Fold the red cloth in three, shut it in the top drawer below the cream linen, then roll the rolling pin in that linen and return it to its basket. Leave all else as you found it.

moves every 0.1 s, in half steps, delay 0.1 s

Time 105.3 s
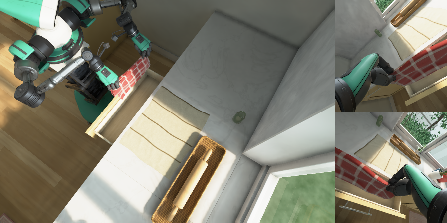C569 R425745387500600500579500439000t515539625i521552626m504552626r488547622l473549609e334714356 L460745432500600500421500561000t514464625i521451625m504450625r487453622l472451609e434732525

hold
hold
R500500500 L500500500
hold
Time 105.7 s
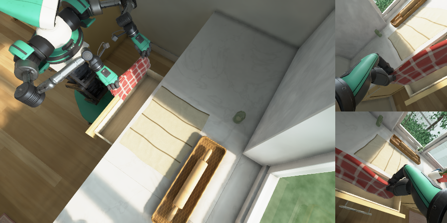C569 R425745387500600500579500439000t515539625i521552626m504552626r488547622l473549609e334714356 L459745432500600500421500561000t514464625i521451625m504450625r487453622l472451609e435732525

hold
hold
hold
hold
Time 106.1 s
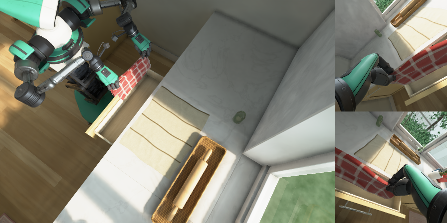C569 R425745387500600500579500439000t515539625i521552626m504552626r488547622l473549609e334714356 L459745432500600500421500561000t514464625i521451625m504450625r487453622l472451609e435732525

hold
hold
hold
hold
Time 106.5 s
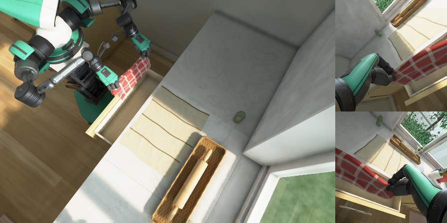C569 R425745387500600500579500439000t515539625i521552626m504552626r488547622l473549609e334714356 L459745432500600500421500561000t514464625i521451625m504450625r487453622l472451609e435732525

hold
hold
hold
hold
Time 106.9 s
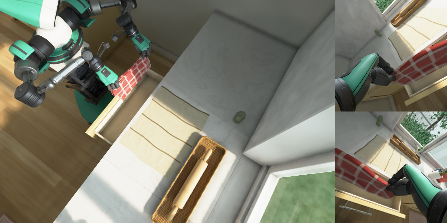C569 R425745387500600500579500439000t515539625i521552626m504552626r488547622l473549609e334714356 L459745432500600500421500561000t514464625i521451625m504450625r487453622l472451609e435732525

hold
hold
R493508486500498500500 L491508489500498500500
R485520468500496500500 L481520473500496500500
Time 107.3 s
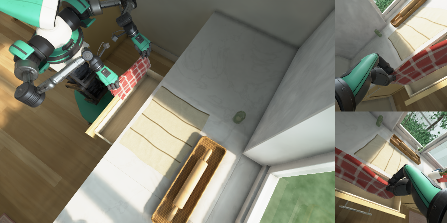C569 R425745387500600500579500439000t515539625i521552626m504552626r488547622l473549609e334714356 L459745432500600500421500561000t514464625i521451625m504450625r487453622l472451609e435732525

R476536445500494500500 L467536453500494500500
R471544430500492500500 L459546440500492500500
R470554428500490500500 L455558439500492500500
R469562438500492500500 L457564449500492500500
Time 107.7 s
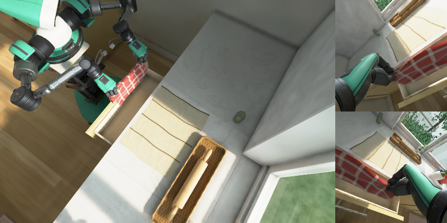C569 R422751378500600500581500442000t515539625i521552626m504552626r488547622l473549609e327719352 L454752424500600500419500558000t514464625i521451625m504450625r487453622l472451609e435734518

R472576468 L464576474
R474586496500498500500 L472586499e498530509
R473588516 L471590518e496530529
R467586522 L468588525
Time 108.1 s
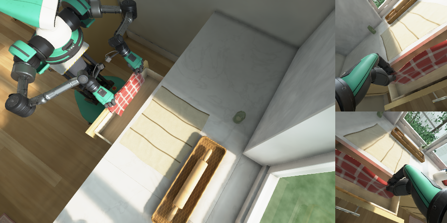C569 R416766370500600500584500445000t515539625i521552626m504552626r488547622l473549609e317726348 L447767417500600500416500555000t514464625i521451625m504450625r487453622l472451609e436740514

R470588519 L472588520500500500500
R481590513 L482588511
R509584492 L509584492
R534578476 L535578478
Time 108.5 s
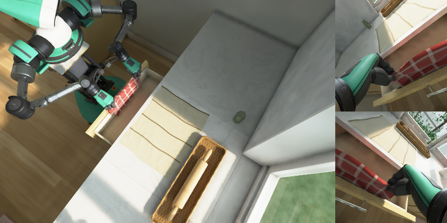C569 R411784374500600500584500445000t515539625i521552626m504552626r488547622l473549609e314733347 L441784420500600500416500555000t514464625i521451625m504450625r487453622l472451609e434747519

R551572465498500499500 L555572468500500497500e497522479
R556570464497500495500 L557570465497500495500e497520476
R554568462495500490500 L556566464494500492500
R551568462495500490500 L553566467494500492500
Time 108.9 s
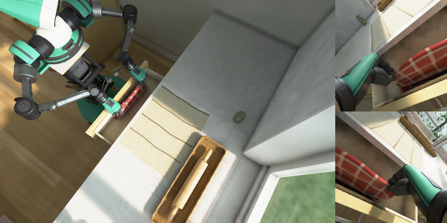C569 R420799368501600499584499445000t515539625i521552626m504552626r488547622l473549609e320739348 L450800415501600500416501555000t514463625i521451625m504450625r487453622l472451609e434752515

R549564465494500492500 L549564468494500492500
R543560469494500492500e534522513 L545560473494500492500
R536552473495502493500 L539550476495500493500
R531540477497502495500 L531542482497500495500
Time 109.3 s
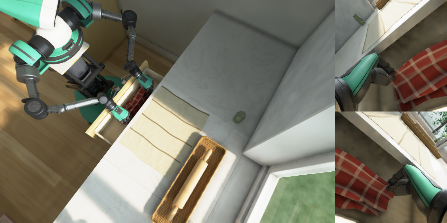C569 R429813362506600496584493446000t515539625i521552626m504552626r488547622l473549609e326745351 L460813408506600496417507555000t514463625i521451625m504450625r487453622l472451609e432757510

R523530483498500496500 L525530487
R516522488 L518522492
R508510494 L511510496
L504504498
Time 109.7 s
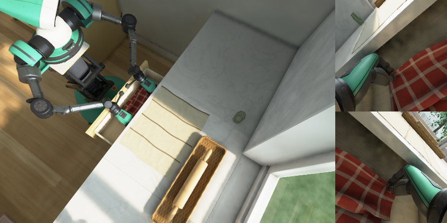C569 R435820358508600495584491446000t515539625i521552626m504552626r488547622l473549609e330748353 L465820405508600495417509555000t514463625i521451625m504450625r487453622l472451609e431760506

R500498497
hold
L502498501
hold
Rt502518493i499490496m500497497r500503500l499502500 Lt503482494i499507497m500502498r500497500l500498500
R500496500t501503498i500503500m500507500r500508500l497510501 L502496501t502496498i500492502m499491500r500492500l498492501
